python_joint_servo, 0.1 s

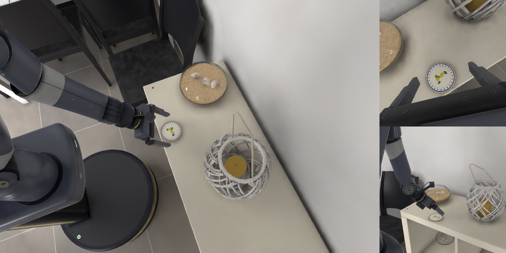R joints -13 45 117 -130 25 -24, 494 24 66, 59 -20 -78, -30 -95 2, 110. Torso joints 505. Camera 511 -269 765, 9 36 -93, 93 -36 -5
arm.servo_j([-0.224, 0.782, 2.050, -2.262, 0.438, -0.418])
arm.gripper.move(0.110)
torso.move(0.505)

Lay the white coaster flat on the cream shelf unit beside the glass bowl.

arm.servo_j([-0.225, 0.866, 2.000, -2.363, 0.444, -0.321])
